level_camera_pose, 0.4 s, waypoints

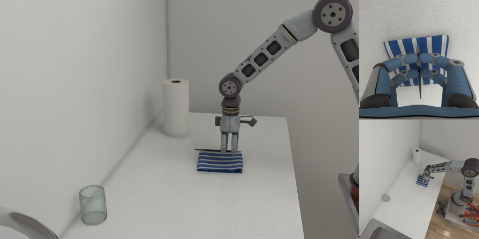R 172 587 1287, 0 100 -1, -20 0 -98, 0, tips 18 -9 130, 18 7 130, -18 8 130, -18 -9 130. Camera 1540, 0 34 94, 100 1 0
R543647572500600499480500402000t500500500i500500500m500500500r500500500

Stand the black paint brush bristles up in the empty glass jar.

R543639571501600504484504401000t500502498i500497498m500495497r500505497
